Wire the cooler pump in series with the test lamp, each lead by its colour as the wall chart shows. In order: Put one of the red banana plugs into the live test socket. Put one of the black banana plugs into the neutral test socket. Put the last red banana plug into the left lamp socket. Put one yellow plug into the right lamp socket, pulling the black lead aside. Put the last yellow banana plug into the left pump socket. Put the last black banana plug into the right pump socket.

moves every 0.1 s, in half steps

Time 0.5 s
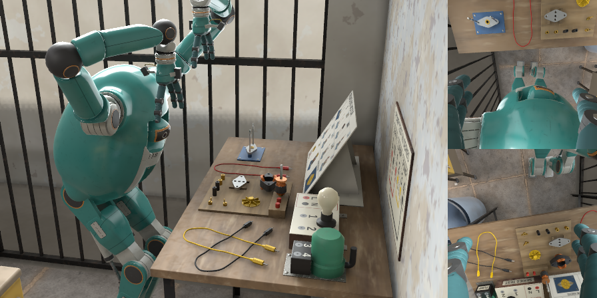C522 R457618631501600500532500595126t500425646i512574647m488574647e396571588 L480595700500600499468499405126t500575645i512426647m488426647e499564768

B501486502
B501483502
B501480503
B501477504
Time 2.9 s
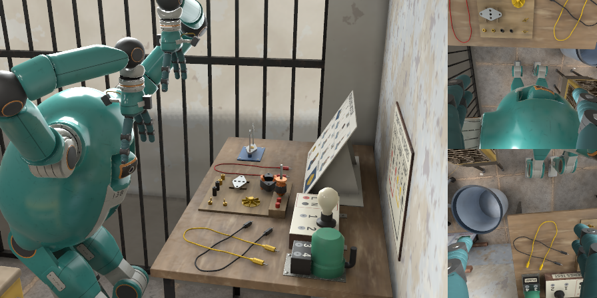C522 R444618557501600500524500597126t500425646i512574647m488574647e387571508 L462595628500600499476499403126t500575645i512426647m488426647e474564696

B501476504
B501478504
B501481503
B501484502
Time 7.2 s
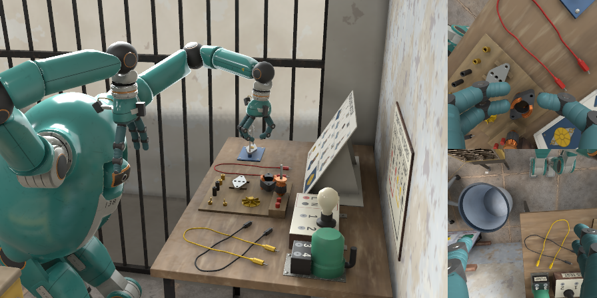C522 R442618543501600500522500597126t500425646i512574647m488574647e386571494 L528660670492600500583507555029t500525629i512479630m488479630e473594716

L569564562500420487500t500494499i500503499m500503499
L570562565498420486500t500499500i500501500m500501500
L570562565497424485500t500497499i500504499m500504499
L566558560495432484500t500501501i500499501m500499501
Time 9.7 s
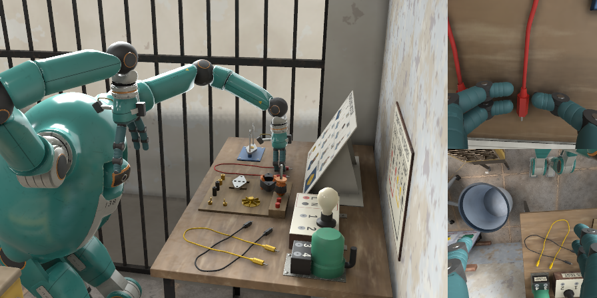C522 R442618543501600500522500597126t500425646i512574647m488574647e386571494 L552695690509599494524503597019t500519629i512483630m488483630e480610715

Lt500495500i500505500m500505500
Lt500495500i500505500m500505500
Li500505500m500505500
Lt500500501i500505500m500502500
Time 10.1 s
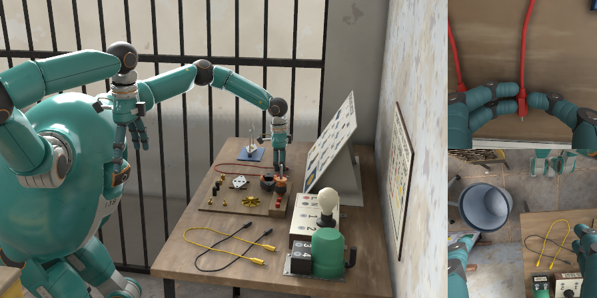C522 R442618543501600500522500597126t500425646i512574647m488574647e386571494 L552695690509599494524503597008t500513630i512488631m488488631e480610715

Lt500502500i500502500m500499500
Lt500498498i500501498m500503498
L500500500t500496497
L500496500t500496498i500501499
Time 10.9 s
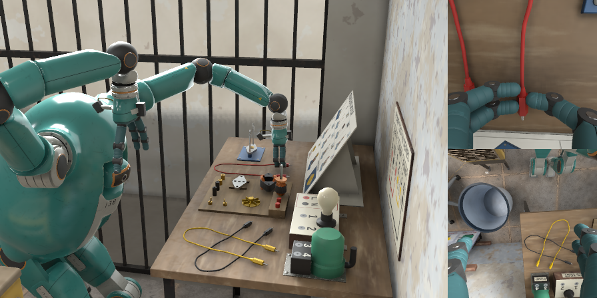C522 R442618543501600500522500597126t500425646i512574647m488574647e386571494 L552690690509599494524503597006t500513629i512490630m488489630e479608715

L500470500t500496498
L501484498t500495498i500503499m500505498
L500494500t500494497i500504498
Li500505498m500506497
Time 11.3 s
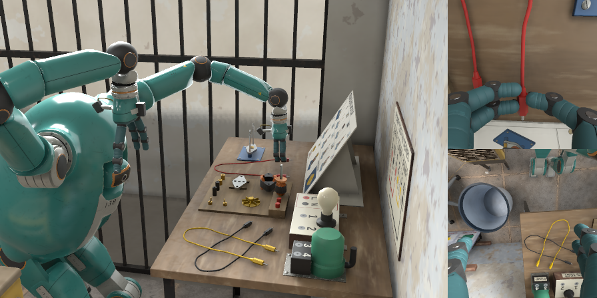C522 R442618543501600500522500597126t500425646i512574647m488574647e386571494 L552686690509599494524503597005t500513629i512491630m488489631e478606716

L500500500t500493496m500507497
Li500506498
Li500506497
hold
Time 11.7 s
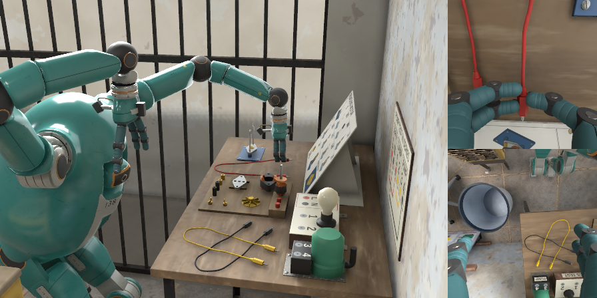C522 R442618543501600500522500597126t500425646i512574647m488574647e386571494 L552686690509599494524503597005t500512629i512491630m488490631e478606716

hold
hold
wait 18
L498486499501504498500t500490494i500507496m500509495
L499468497505508496500t500486491i500511494m500513493
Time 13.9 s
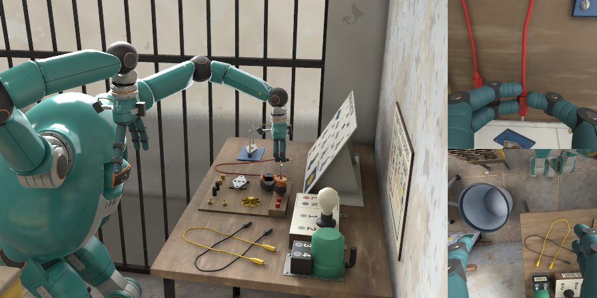C522 R442618543501600500522500597126t500425646i512574647m488574647e386571494 L552686690509599494525503597005t500512629i512492630m488490631e478606716

L500442491510516489500t500485490i500512493m500513492
L499420484517524484500m500514492e478460507
L502408470526532480500t500485490
L505406455532536481500
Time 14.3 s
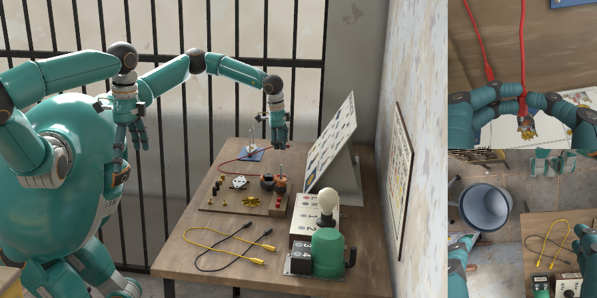C522 R442618543501600500522500597126t500425646i512574647m488574647e386571494 L552672688519598502538491592004t500512629i512492631m488490631e474599717

L509410444539540482500
L510420436544544484500
L510432427546544490500
L510440422548542493500e530458428
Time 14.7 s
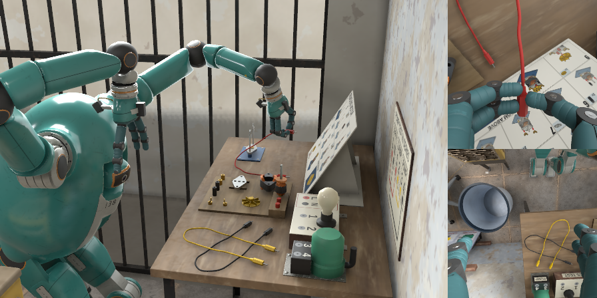C522 R442618543501600500522500597126t500425646i512574647m488574647e386571494 L554653676535591522560460569004t500512630i512492631m488490631e477591709

L510450420552542495500
L510460420553542498500
L508470419555540503500
L506476418556538504500
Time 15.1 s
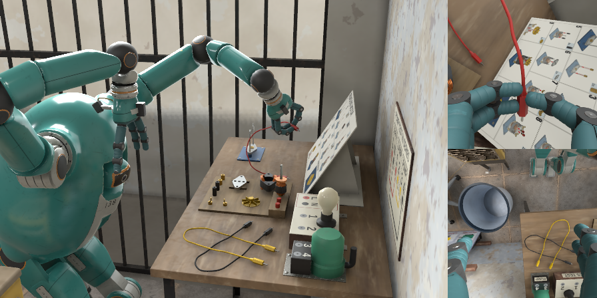C522 R442618543501600500522500597126t500425646i512574647m488574647e386571494 L556642656550575544575438521004t500512630i512492631m488490631e484584691

L503484414558536505500
L503490414557534507500e517492387
L504500412558534509500e512500385
L504508412560532510500
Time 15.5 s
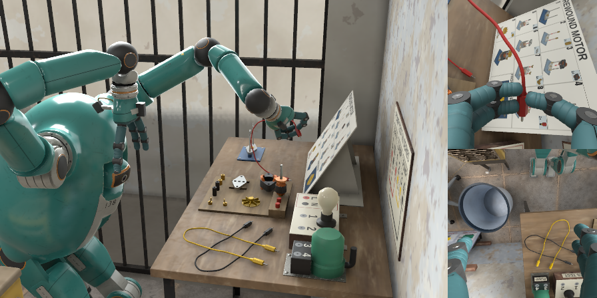C522 R442618543501600500522500597126t500425646i512574647m488574647e386571494 L557639638560555558577443473004t500512630i512492631m488490631e487583666

L502520413562530511500
L503530414562528511500
L505546420562526511500
L508560428560524510500
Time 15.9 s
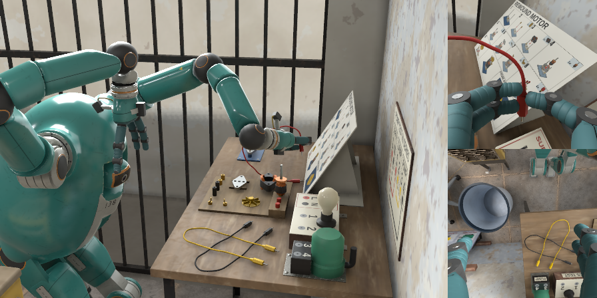C522 R442618543501600500522500597126t500425646i512574647m488574647e386571494 L558645620570531564571470436004t500512630i512492631m488490631e488592642

L511576443558520509500
L515584458553518507500
L516578477538512504500
L514564494522508500500
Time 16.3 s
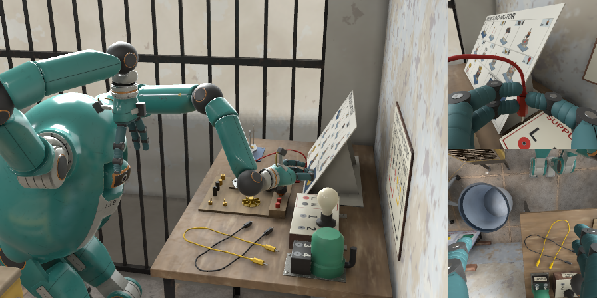C522 R442618543501600500522500597126t500425646i512574647m488574647e386571494 L561662610577510563563501423004t500512630i512492631m488490631e487611626

L511544501510504498500
L505526503503502499500
L504510502
hold
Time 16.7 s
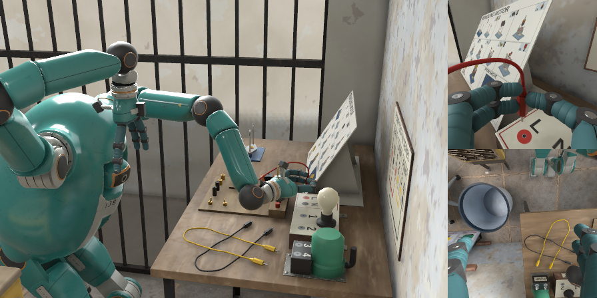C522 R442618543501600500522500597126t500425646i512574647m488574647e386571494 L562668610578506562562504422004t500512630i512492631m488490631e487618625

L500500500499500502500
hold
hold
hold
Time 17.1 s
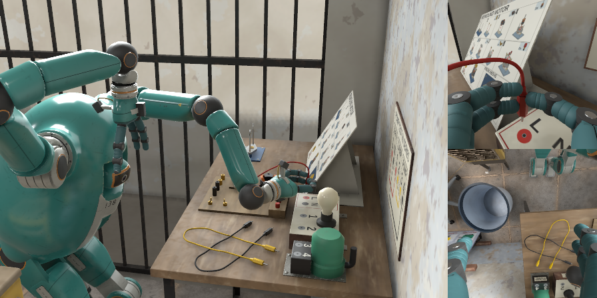C522 R442618543501600500522500597126t500425646i512574647m488574647e386571494 L562668610578507562562504421004t500512630i512492631m488490631e487617625

hold
hold
hold
hold
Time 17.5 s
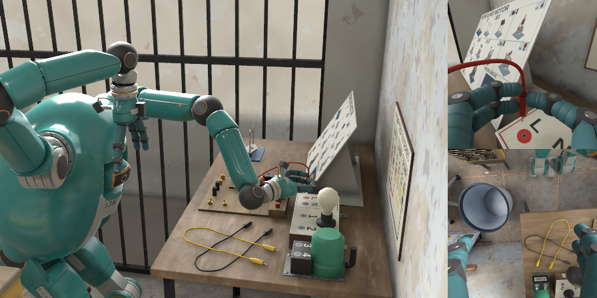C522 R442618543501600500522500597126t500425646i512574647m488574647e386571494 L562668610578507562562504421004t500512630i512492631m488490631e487617625

hold
hold
hold
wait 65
L498506499501500498500
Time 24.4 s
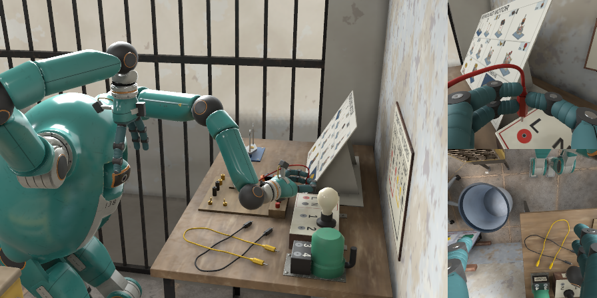C522 R442618543501600500522500597126t500425646i512574647m488574647e386571494 L562668610578507562562504421004t500512630i512492631m488490631e487617625

L496514495501500494500
L495520493502500492500
L496520491501500494500
L498518495
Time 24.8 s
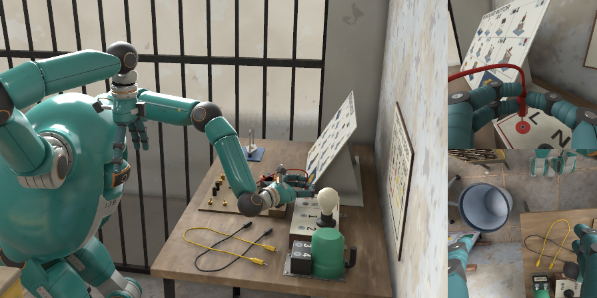C522 R442618543501600500522500597126t500425646i512574647m488574647e386571494 L561671609578504562562502422004t500512630i512492631m488490631e486622623

L499516497501500498500
L500518500e501524503
L500522500e504528506
L501528503e503530508
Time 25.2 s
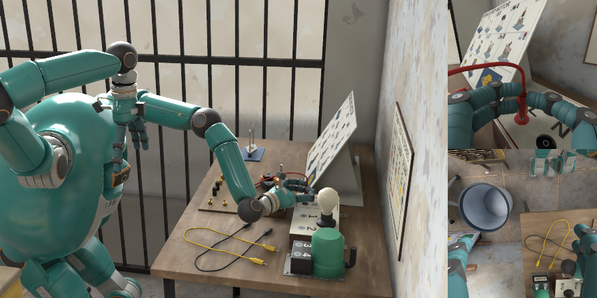C522 R442618543501600500522500597126t500425646i512574647m488574647e386571494 L561675609578502562562502422004t500512630i512492631m488490631e486627623

L500532500e499532502
L500534500
L500530500
L500532500
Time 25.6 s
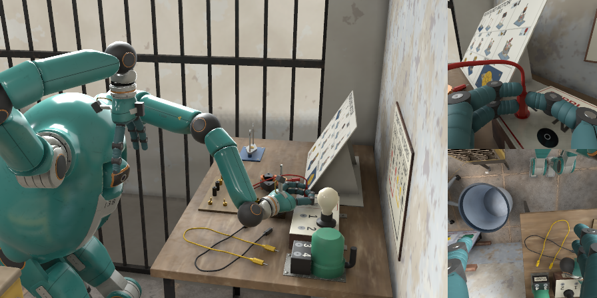C522 R442618543501600500522500597126t500425646i512574647m488574647e386571494 L561677609578501562562501422004t500512630i512492631m488489631e486631623

hold
hold
hold
L500514500
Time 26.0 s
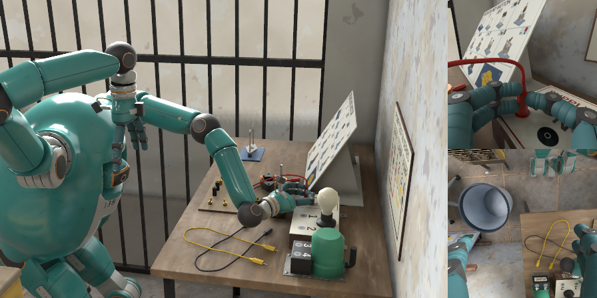C522 R442618543501600500522500597126t500425646i512574647m488574647e386571494 L561677609578501562562501422004t500512630i512492631m488489631e486631623

L499502502t500485490i500512492
L499498502t500490493i500507495m500509495
Lt500499498i500498498m500500498
Lt500506500i500491500m500493500
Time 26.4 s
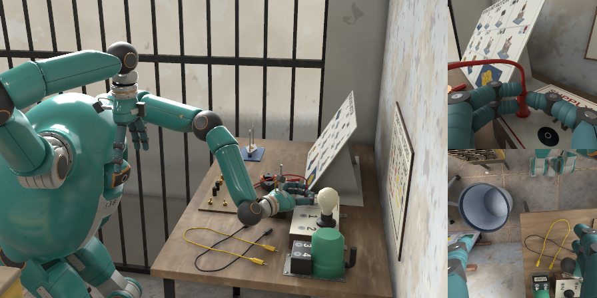C522 R443618543501600500522500597126t500425646i512574647m488574647e386571494 L561677609578503562562502422004t500512630i512492631m488490631e487629624

Lt500507500i500490500m500492500
Lt500507501
Lt500503500i500497500m500497500
hold
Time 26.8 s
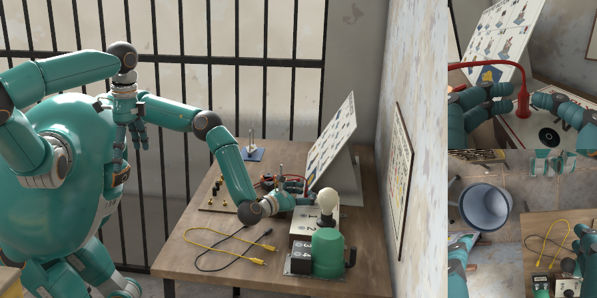C522 R442618543501600500522500597126t500425646i512574647m488574647e386571494 L561677609578502562562502422020t500519629i512482631m488482631e486629624

hold
L494498495
L488498489
L480494481
L475490478
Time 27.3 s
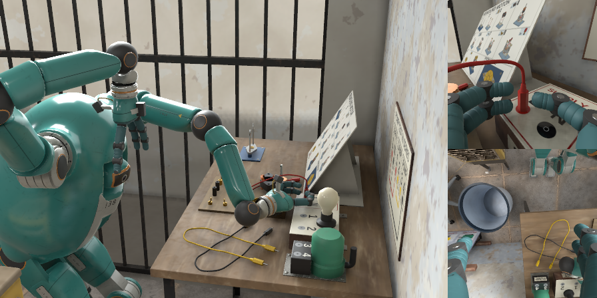C522 R442618543501600500522500597126t500425646i512574647m488574647e386571494 L559676607578502562562502422020t500520629i512482631m488482631e486628623

L476488481502500505500
L480486486504502513500t500503500i500496500m500497500
L480480487510506530500t500512501i500488500m500488500
L473476486515510546500t500516505i500480509m500480509
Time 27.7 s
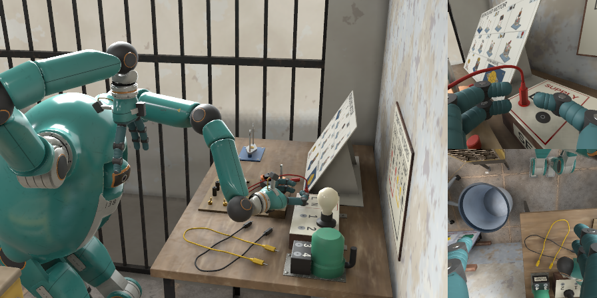C522 R442618543501600500522500597126t500425646i512574647m488574647e386571494 L554674603579507561561508421024t500521629i512480631m488480631e486621622

L468476484518514557500t500518512i500480515m500480515
L465482485521520560500t500517514i500487512m500487512
L465488489523524561500t500511510i500492507m500492507
L466492492524526559500
